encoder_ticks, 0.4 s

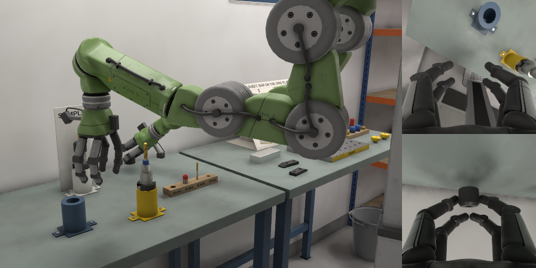R joints 3 28 18 41 15 -41 -84, 811 -229 921, 79 -1 -62, 1 100 0, 33, tips 19 -25 146, 18 25 146, -18 8 142, -18 -8 142. L joints 6 -11 95 28 121 146 -144, 517 240 1046, 0 0 -100, 18 -98 0, 57, tips 18 37 147, 18 -37 146, -18 -36 146, -18 36 146. Torso joints 779. Base. Camera -98 909 1362, 46 -85 -25, -88 -47 1
2085,2370,2257,2514,2213,1576,1090,33,19,-25,146,18,25,146,-18,8,142,-18,-8,142,2112,1919,3131,2370,3427,3711,409,57,18,37,147,18,-37,146,-18,-36,146,-18,36,146,779,0,0,2048

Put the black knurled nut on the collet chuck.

2036,2157,2428,2714,2270,1390,1139,19,19,-21,145,18,20,146,-18,20,146,-18,-20,146,2112,1921,3129,2370,3428,3710,410,58,18,37,147,18,-37,147,-18,-37,146,-18,36,146,779,0,0,2048
